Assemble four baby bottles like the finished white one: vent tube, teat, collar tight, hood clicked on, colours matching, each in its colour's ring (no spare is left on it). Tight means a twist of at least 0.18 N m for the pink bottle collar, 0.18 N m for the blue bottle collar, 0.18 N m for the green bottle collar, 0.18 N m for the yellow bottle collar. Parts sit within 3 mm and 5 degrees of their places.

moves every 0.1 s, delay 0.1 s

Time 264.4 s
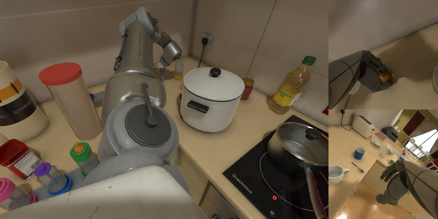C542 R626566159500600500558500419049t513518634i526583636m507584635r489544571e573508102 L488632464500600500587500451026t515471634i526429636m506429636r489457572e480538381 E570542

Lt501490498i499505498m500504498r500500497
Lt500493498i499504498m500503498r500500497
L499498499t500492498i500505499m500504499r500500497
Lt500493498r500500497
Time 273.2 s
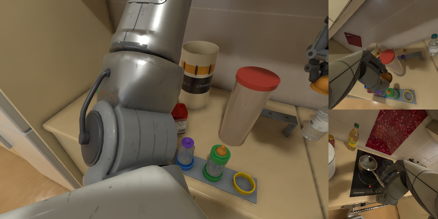C542 R586551208500600500558500419049t513518634i526583636m507584635r489544571e585473153 L570536308500600500510500400024t515470635i526430636m507430636r489456569e507471341 E570542

B500500583
B499500581
B499501580
L498499499 B500501578
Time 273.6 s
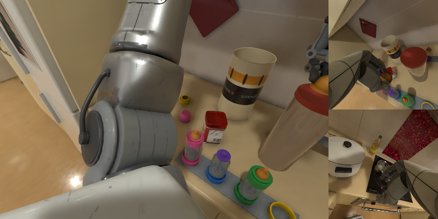C542 R586551208500600500558500419049t513518634i526583636m507584635r489544571e585473153 L570536308500600500510500400024t515470635i526430636m507430636r489456569e507471341 E570542

B500500576
B500500573
B500500570
B499501567
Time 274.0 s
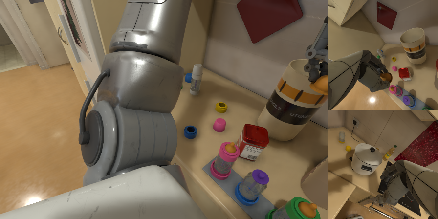C542 R586551208500600500558500419049t513518634i526583636m507584635r489544571e585473152 L570536308500600500510500400024t515470635i526430636m507430636r489456569e508471341 E570542

B499501563
B500500559
B500500555
B500500550
